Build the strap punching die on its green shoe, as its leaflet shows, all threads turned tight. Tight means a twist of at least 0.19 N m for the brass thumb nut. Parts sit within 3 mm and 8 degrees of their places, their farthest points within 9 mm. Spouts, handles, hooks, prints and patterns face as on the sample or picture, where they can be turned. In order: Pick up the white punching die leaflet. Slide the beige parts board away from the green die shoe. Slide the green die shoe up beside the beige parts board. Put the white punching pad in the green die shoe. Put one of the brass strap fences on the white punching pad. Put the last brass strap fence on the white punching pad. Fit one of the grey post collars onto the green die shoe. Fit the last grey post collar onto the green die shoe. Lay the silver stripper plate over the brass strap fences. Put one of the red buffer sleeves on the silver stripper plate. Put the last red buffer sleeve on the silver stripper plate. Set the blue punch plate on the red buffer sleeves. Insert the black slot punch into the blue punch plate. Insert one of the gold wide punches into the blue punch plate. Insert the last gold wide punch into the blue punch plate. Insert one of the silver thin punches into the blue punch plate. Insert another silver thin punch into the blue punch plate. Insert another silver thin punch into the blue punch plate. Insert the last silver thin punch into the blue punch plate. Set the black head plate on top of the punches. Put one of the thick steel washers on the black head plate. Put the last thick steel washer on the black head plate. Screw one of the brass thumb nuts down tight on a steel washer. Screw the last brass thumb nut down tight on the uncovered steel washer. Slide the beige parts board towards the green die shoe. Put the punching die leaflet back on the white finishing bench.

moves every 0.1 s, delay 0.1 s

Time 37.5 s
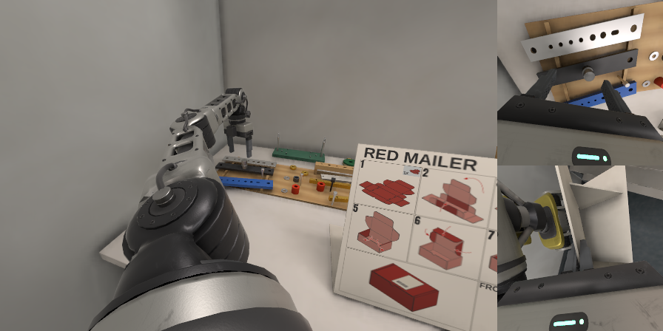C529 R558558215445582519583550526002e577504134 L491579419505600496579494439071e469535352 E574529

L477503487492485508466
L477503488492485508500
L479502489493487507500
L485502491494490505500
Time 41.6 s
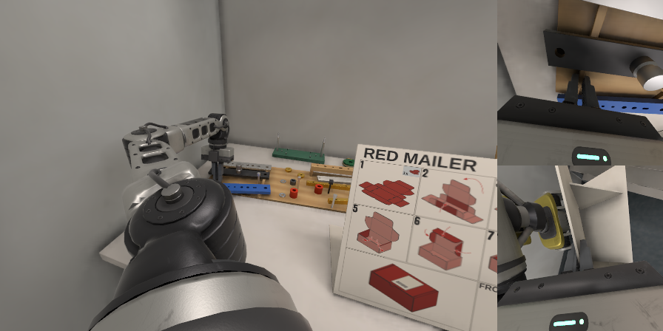C529 R558559215445582519583550526002e577504134 L471597396495598479597500477009e446540340 E574529

L490499486499496501500
L489499486499496501500
L489499486499496501500
L490500486499496501500
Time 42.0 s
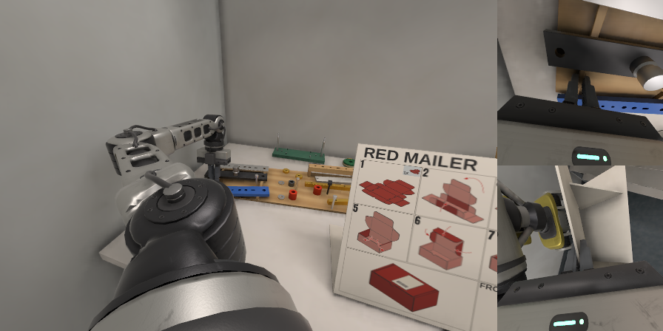C529 R558558215445582519583550526002e577504134 L469597390496598479598500481009e441540336 E574529

L491500486499496501500
L491500486499496501500e489495490
L491500485499496501500e489492490
L491499485499496501500
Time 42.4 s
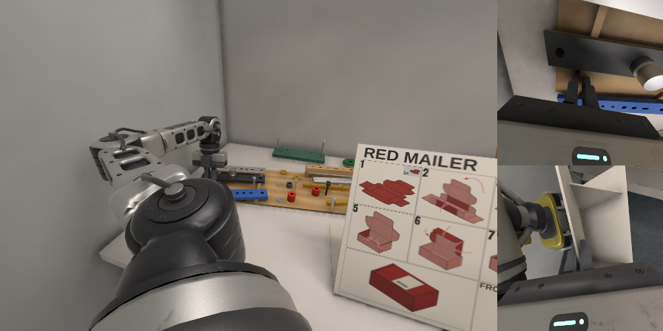C529 R558559215445582519583550526002e577504134 L467597385497598479599500485009e436540332 E574529

L490499485499496501500
L490499485499496501500
L491499485499496501500
L493499486499496501500
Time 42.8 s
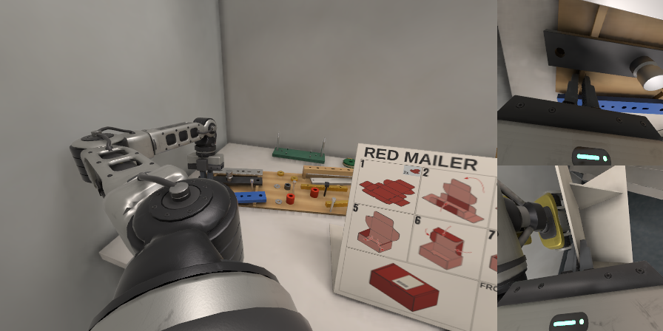C529 R558558215445582519583550526002e577504134 L464597379498598479599500489009e432538327 E574529

L493499485499496500500
L492499485499496500500
L492499485498496501500
L492499485498496501500e492492489
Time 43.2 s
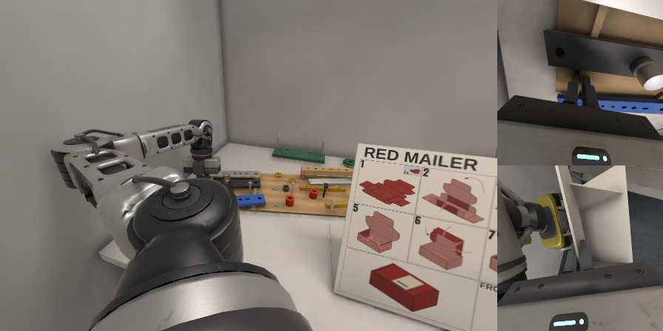C529 R558558215445582519583550526002e577504134 L463597374499598479600499493009e428538323 E574529

L493499485499495501500e492488489
L493499484499495501500e493493489
L493499485499495501500
L493499486498496501500
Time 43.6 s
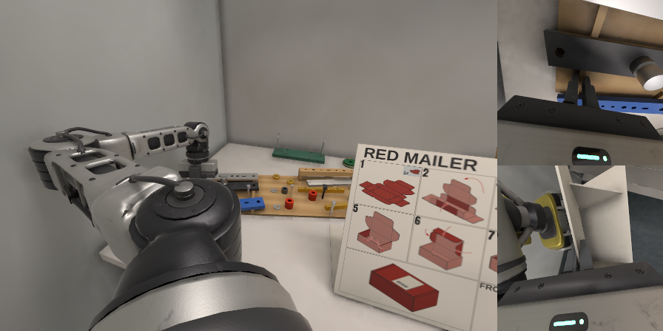C529 R558559215445582519583550526002e577504134 L462597368500598479600499497009e425536318 E574529

L493499486498496501500
L493499487498496501500
L494499489498496501500
L494499491
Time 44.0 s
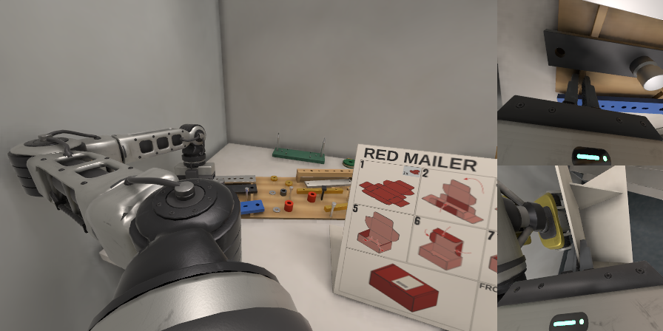C529 R558559215445581519583550526002e577504134 L461597363501598478600499501009e423535314 E574529

L495499492499497501500
L495499494499497501500
L496499496
hold
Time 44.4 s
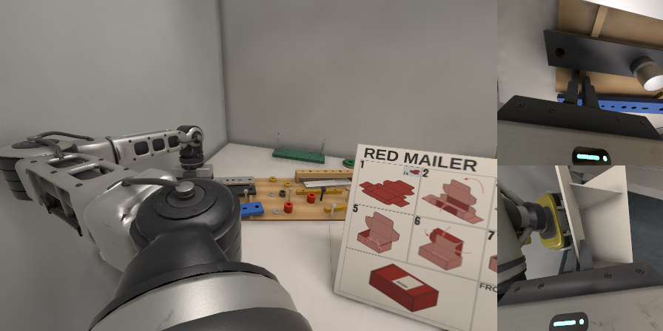C529 R558559215445582519583550526002e577504134 L460597361502598478600499502009e422535311 E574529

hold
hold
L496499497499498501518
hold
hold
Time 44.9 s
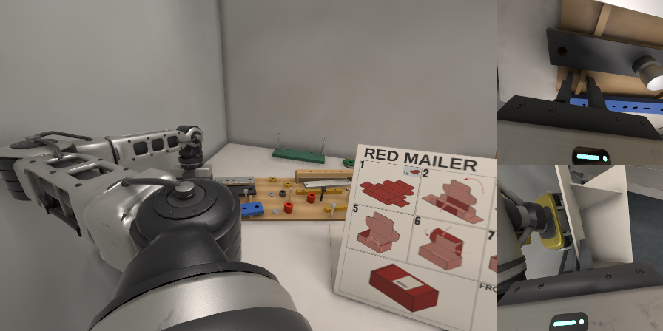C529 R558559215445582519583550526002e577504134 L460597360501597478600500503027e422535311 E574529

hold
hold
hold
L500487504
L500473508
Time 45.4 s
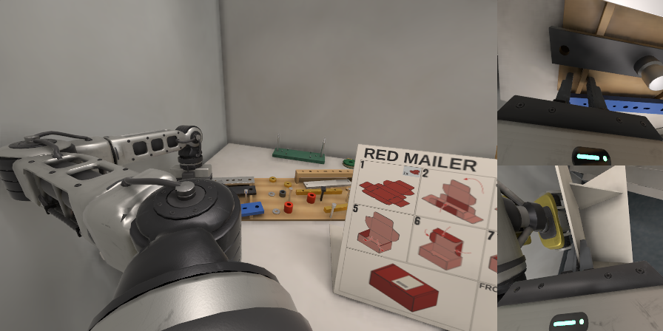C529 R558559215445582519583550526002e577504134 L459597360501597478600500504027e422535311 E574529

L503467512e506483510
L508470517501500500517e509481514
L515478524507502499500
L521487530514505498500
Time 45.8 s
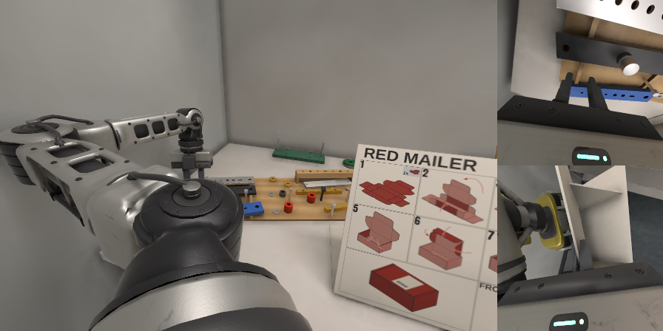C529 R558559215445582519583550526002e577504134 L461584365501598478600500504042e424528315 E574529

L525492536518506498500
L529495540519507498500
L531496542518507497500e511507517
L531495542518506497500e513509519
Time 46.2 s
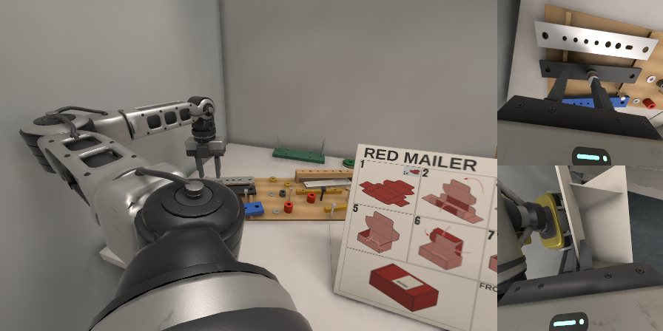C529 R558559215445582519583550526002e577504134 L471580380503600501600498495044e427528321 E574529

L531494542518506498500
L531495542519506498500
L531496541519506497500
L531496541518506497500
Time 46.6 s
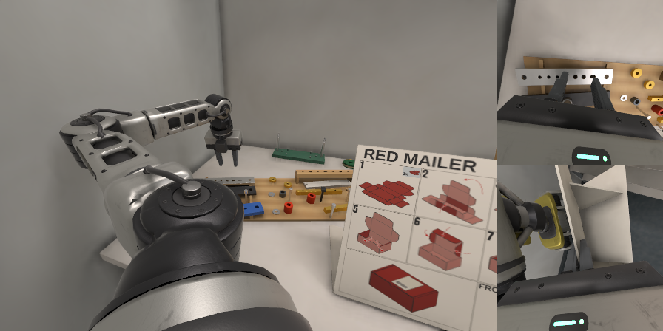C529 R558559215445582519583550526002e577504134 L484578398507596527599497485044e433530329 E574529

L532496541518507498500e516507516
L533498540519506498500
L534500541519504497500
L536502542518501496500
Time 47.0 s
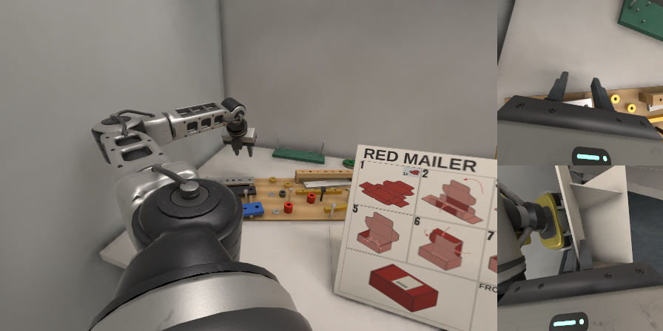C529 R558559215445582519583550526002e577504134 L498577416514585551597499475044e440532336 E574529

L538504543518500495500
L538506543518499495500
L538507543518498495500
L538508542518498495500
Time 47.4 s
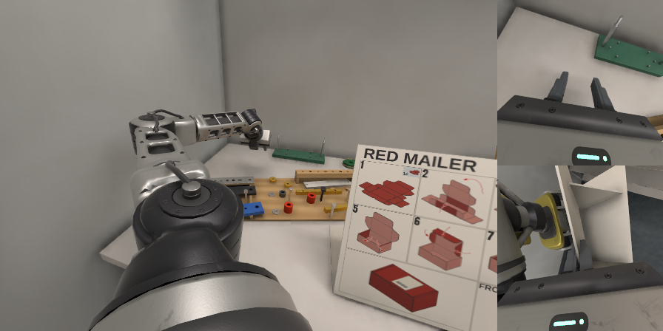C529 R558559215445582519583550526002e577504134 L514578434519568571597500475044e453533345 E574529

L538508541518499495500
L535508538517499496500
L527506528513499497500
L517504517509500498500
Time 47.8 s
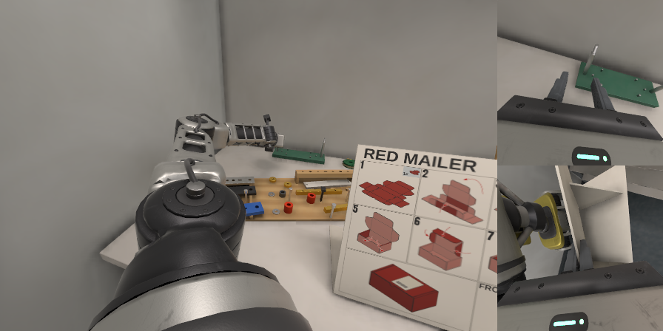C529 R558559215445582519583550526002e577504134 L530581452521547586597500476044e472537352 E574529

L507502509
hold
L499500501500499499500
hold
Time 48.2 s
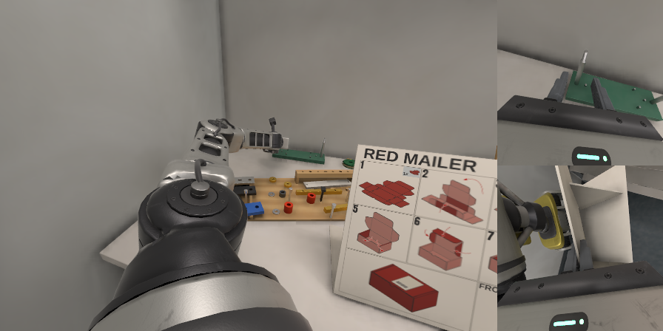C529 R558559215445582519583550526002e577504134 L535582457522540589597500476044e480539354 E574529

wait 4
L499500500
hold
hold
hold
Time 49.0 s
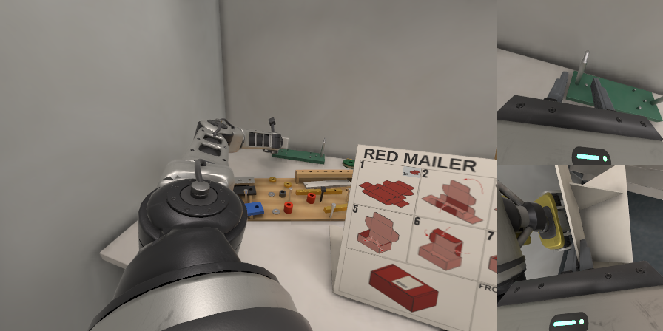C529 R558559215445582519583550526002e577504134 L534582457521539589597500477044e480539354 E574529

L502499508
L504500515
L506501518
L505501518500500501500
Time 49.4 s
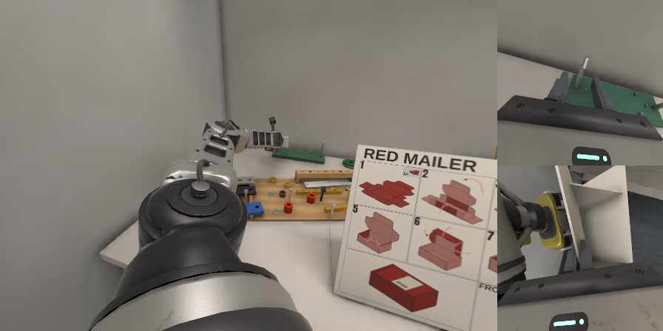C529 R558559215445582519583550526002e577504134 L535582461521540589597500477044e484540354 E574529

L504500517
L504499515
L502499509501500500500
L501499503
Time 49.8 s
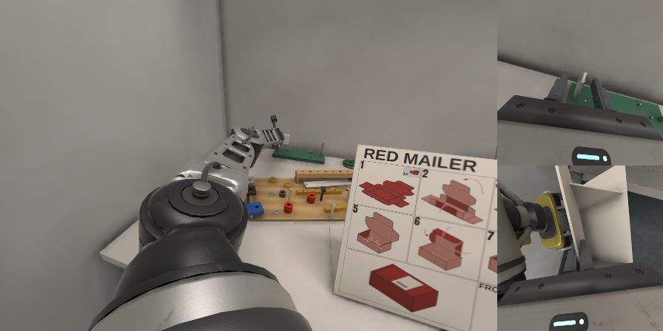C529 R558559215445582519583550526002e577504134 L537582468521540589597500477044e498544353 E574529

hold
L500500500500500500460
L500500500500500500460
L500500500500500500475
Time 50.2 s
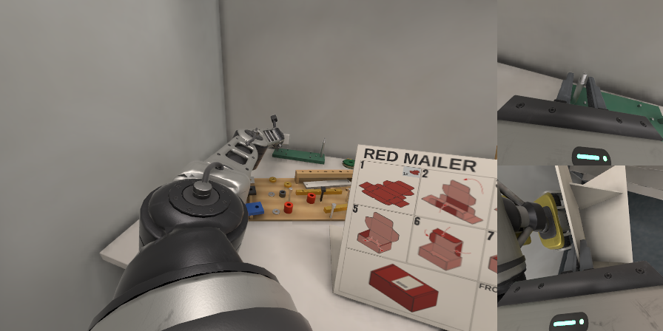C529 R558559215445582519583550526002e577504134 L537582468521539590597500477012e500545353 E574529

hold
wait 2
L495501493499500501500
L490501484498500501500
L485501477497500501500
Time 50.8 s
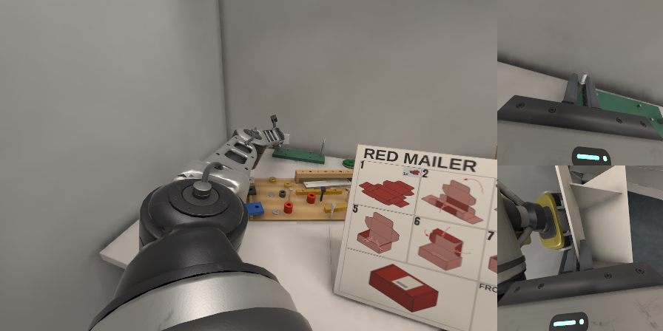C529 R558559215445581519583550526002e577504134 L537582467521540589597500477011e497543353 E574529

L483500473497499501500
L480499471496498501500
L479498471496498501500
L478497472497498501500
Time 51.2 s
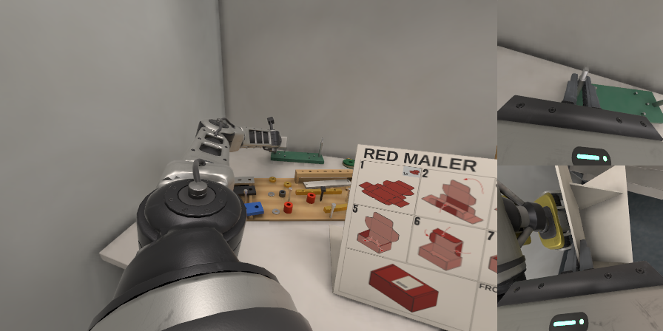C529 R558559215445581519583550526002e577504134 L532583456519544588598500478011e478538353 E574529

L478497472497498501500
L477497472496497501500e468497490
Re500502500 L478496471497497501500e468500489
L480496470497498501500
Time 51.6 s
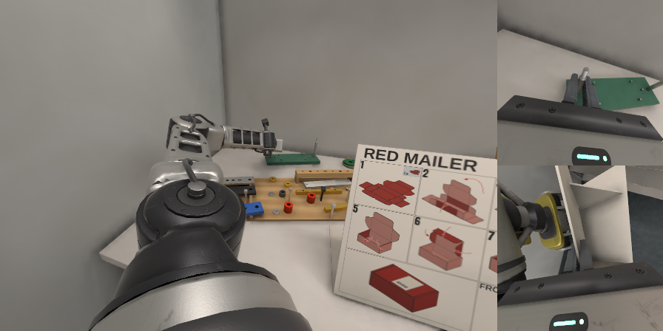C529 R558558215445582519583550526002e577504134 L524583444517549586598500481011e464535350 E574529

L481496471497499501500
L481496471497500501500
L480497471496499501500
L481497473497499501500
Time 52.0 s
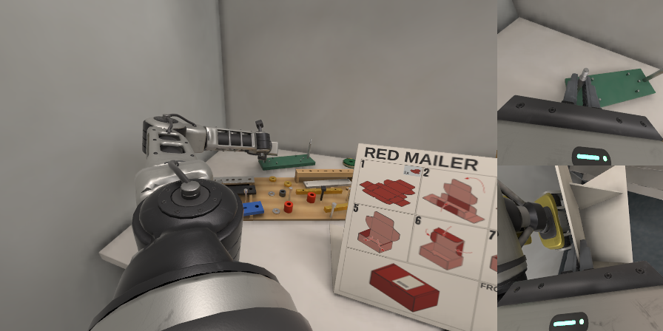C529 R558558215445582519583550526002e577504133 L517583432514554583599500483011e453535345 E574529

L484497477498499501500
L488497485
L494496492499500500500
hold
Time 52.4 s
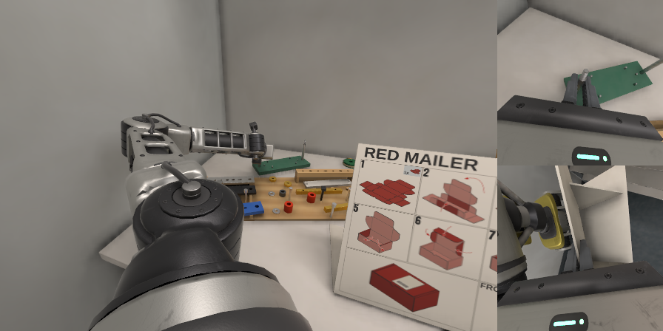C529 R558558215445582519583550526002e577504134 L512583423512557581599500485011e446533341 E574529

L498496499500500500500
hold
L494496497500501500500
L485495493500503500500e485500489
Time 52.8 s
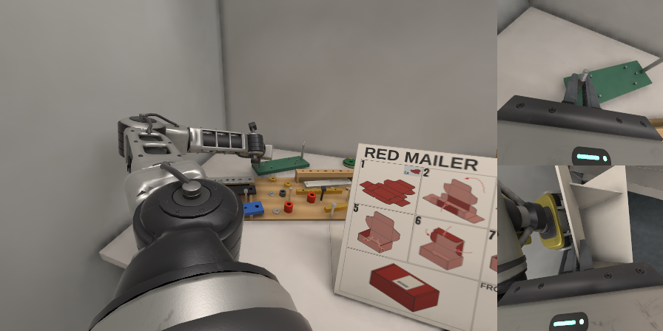C529 R558558215445582519583550526002e577504134 L511583423512557581599500485011e446533340 E574529

L476495491500505500500e476499481
L471494491501506500500
L471494492501507500500
L471494494500509500500
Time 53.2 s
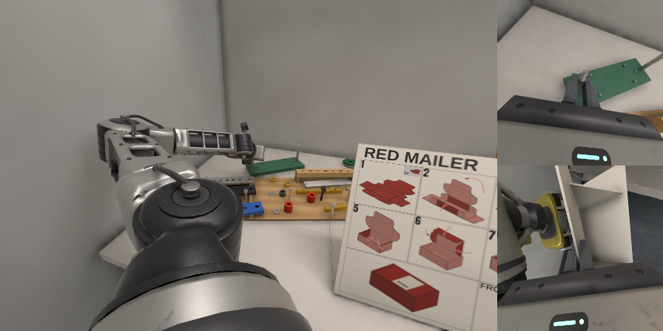C529 R558558215445582519583550526002e577504133 L504583420517558579598500478011e438533334 E574529

L471495495500510500500
L470495496500509500500
L470495497500509500500
L469495498499509501500
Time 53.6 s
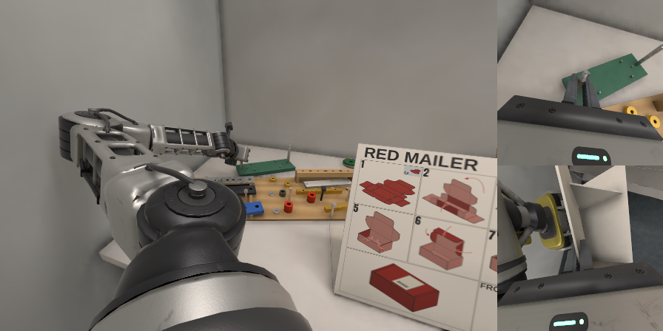C529 R558558215445582519583550526002e577504134 L493583418528560575594500465011e431527326 E574529

L471496498499508501500
L473495499501507500500
L475495500501506500500
L476494501500504501500
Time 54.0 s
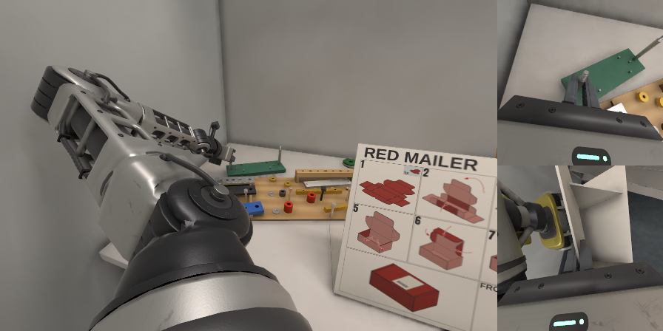C529 R558558215445582519583550526002e577504134 L482583417538561570588500453011e435509324 E574529

L478494500500504501500
L483494500500504500500
L489494500
hold
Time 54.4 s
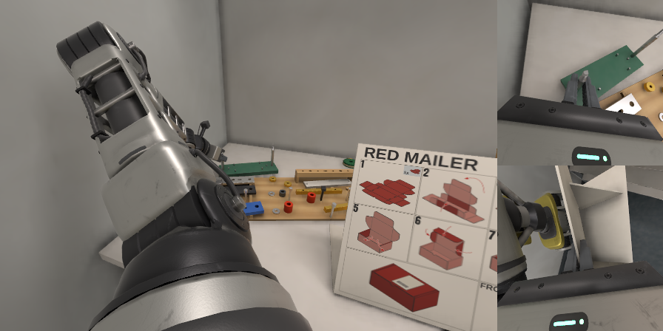C529 R558558215445582519583550526002e577504134 L475583416542562566584500446011e448498329 E574529

hold
L497494500501499499533
hold
hold
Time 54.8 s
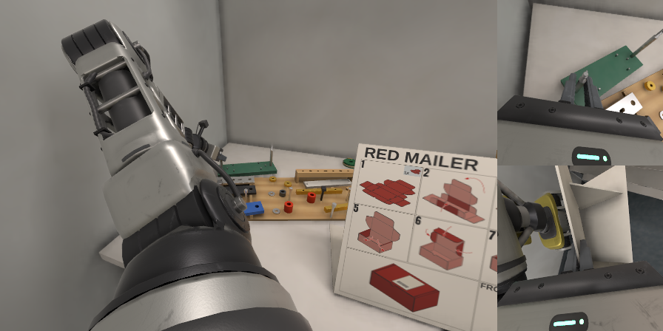C529 R558558215445582519583550526002e577504133 L474583417542562566584500446017e448498329 E574529

hold
L501503500500500500500
hold
hold
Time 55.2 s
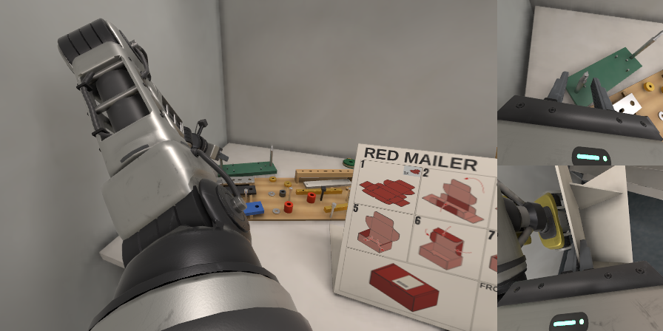C529 R558558215445582519583550526002e577504134 L474582417542562567584500446044e448497329 E574529

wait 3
L500500499
hold
hold
L499499498
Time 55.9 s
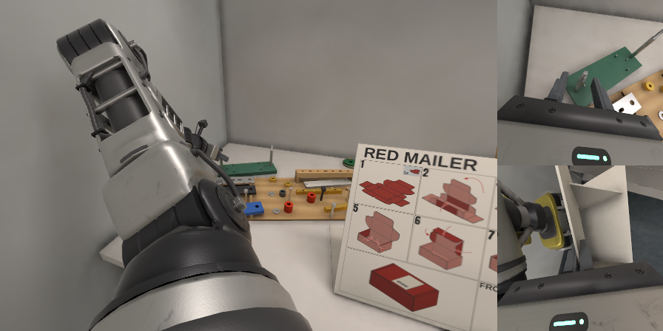C529 R558558215445582519583550526002e577504134 L474582417542562566584500446044e448498329 E574529

L492497487
L486495476500499500500
L496495476500497500500e479495476
L512497483499494500500e471508476
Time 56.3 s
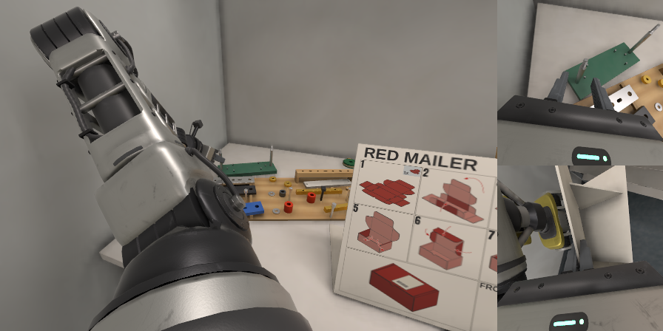C529 R558558215445582519583550526002e577504134 L470581410541562567585501447044e445495325 E574529

L523500492498494501500e464530480
L526502499498495501500e463548487
L526502504498494500500e475549498
L528502506498494500500e491536509
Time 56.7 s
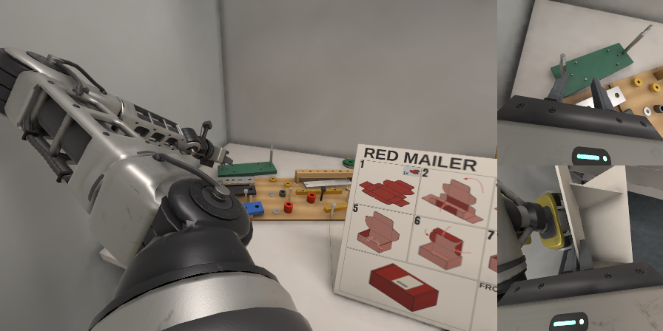C529 R558559215445582519583550526002e577504134 L480581408535563569589500455044e430507316 E574529

L537502508498492501500e504531521
L547502510498490501500e515530532
L552502511498488501500e527526540
L553503511498488501500
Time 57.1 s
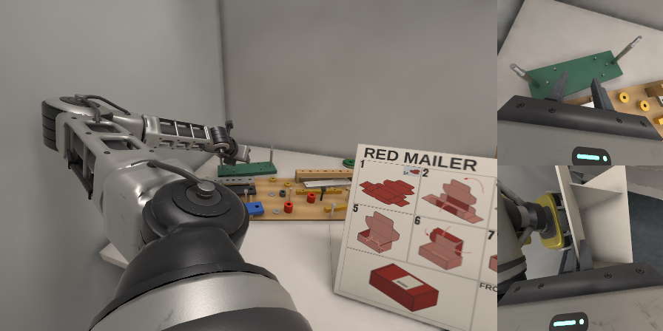C529 R558559215445582519583550526002e577505134 L497582411526566571594499466044e431522324 E574529

L552503510498488501500
L548503509498489501500
L537502506498492500500
L523502504499495500500
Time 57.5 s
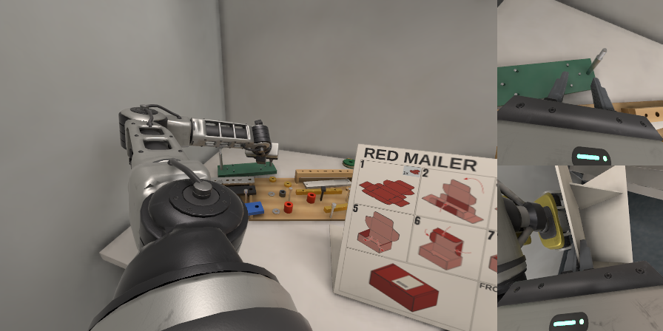C529 R558559215445582519583550526002e577504134 L519583416513568572598500482044e447529341 E574529

L510500502500497500500
L503500501
hold
hold
hold
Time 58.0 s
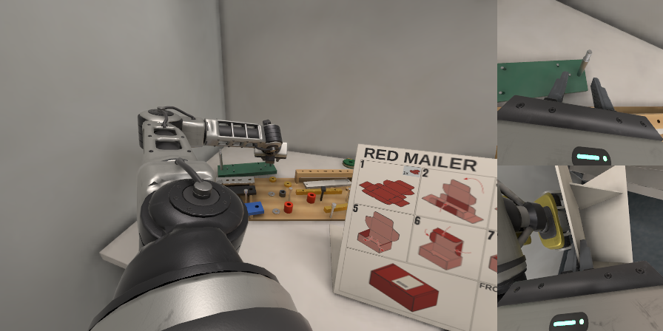C529 R558559215445582519583550526002e577504134 L523583417510568572599500486044e454531345 E574529

hold
L501501507
L503502514
L504503518499501501500
L503503518
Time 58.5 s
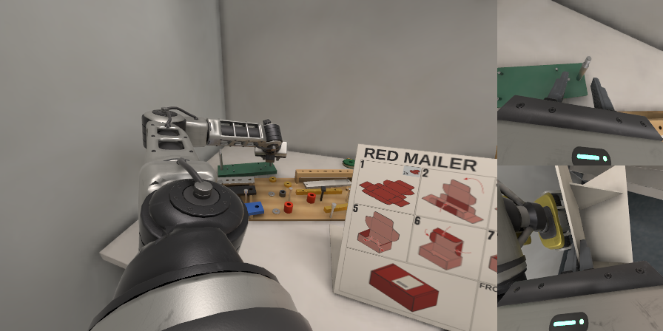C529 R558559215445582519583550526002e577504134 L524584421510569572599500486044e456531346 E574529

L502502516
L503501514
L502501508
hold
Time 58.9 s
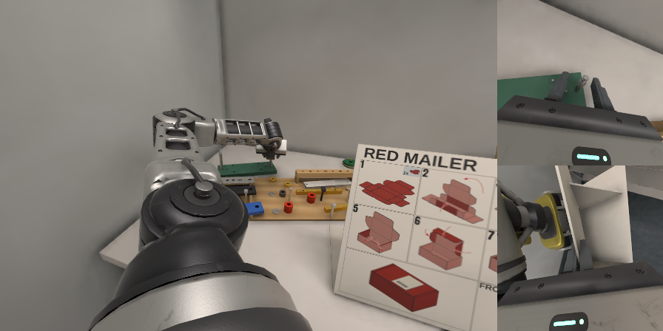C529 R558559215445582519583550526002e577504134 L525585427510569571599500485044e460532348 E574529

L500500500500500500500
L500500500500500500460
L500500500500500500460
L500499500500500500478
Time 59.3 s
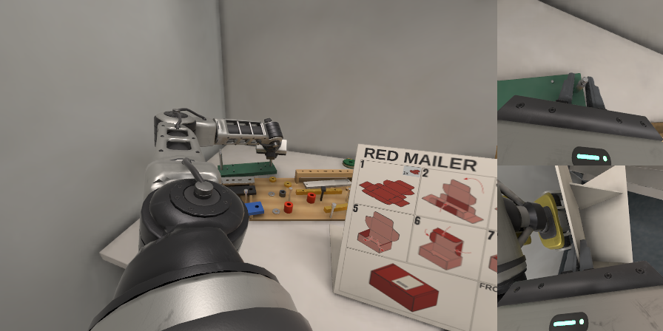C529 R558559215445582519583550526002e577504134 L525585427510569571599500485010e460533348 E574529

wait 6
L499498500
hold
hold
L500498496
L500498491
L500498488
